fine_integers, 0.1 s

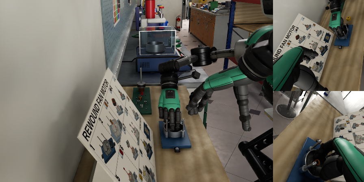R 464 -2 899, -2 7 -100, 8 100 6, 17, tips 15 31 124, 24 62 126, 6 63 125, -10 41 62, -22 40 55. L 400 282 1094, 1 -1 -100, -71 71 -1, 96, tips 15 12 123, 21 -106 124, 4 -106 125, -13 -107 122, -28 -104 102. Base. Camera 573 762 1363, 3 -92 -39, -100 -2 -3
46376,-174,89857,-1170,-31153,-1014,1685,1533,3068,12443,2376,6235,12580,606,6271,12532,-979,4082,6176,-2170,4037,5511,39985,28219,109425,-11965,28992,-122,9600,1505,1202,12308,2109,-10566,12424,398,-10619,12530,-1253,-10691,12154,-2814,-10437,10222,0,0,0

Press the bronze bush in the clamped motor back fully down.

46347,-162,90321,-1168,-31154,-1015,1663,1543,3010,12444,2422,6183,12569,604,6279,12530,-985,4033,6472,-2080,3922,5861,39986,28214,109425,-11966,28992,-122,9600,1506,1202,12308,2109,-10566,12424,398,-10619,12530,-1253,-10691,12154,-2814,-10437,10222,8,-10,-2
